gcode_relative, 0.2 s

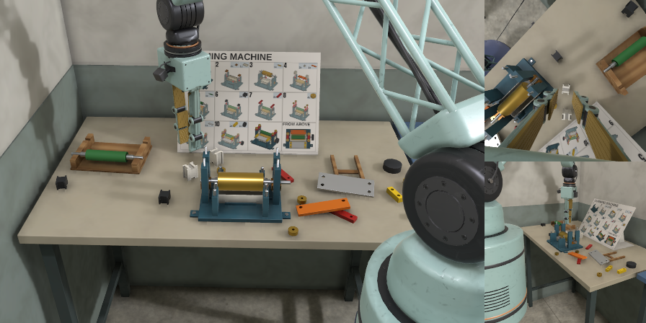R 478 -640 947, -1 1 -100, 63 -78 -2, 40. Base. Camera 319 509 1627, 1 -84 -55, -100 -2 1

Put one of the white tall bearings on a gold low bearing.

G91 G1 X0.5 Y0.2 Z-24.0
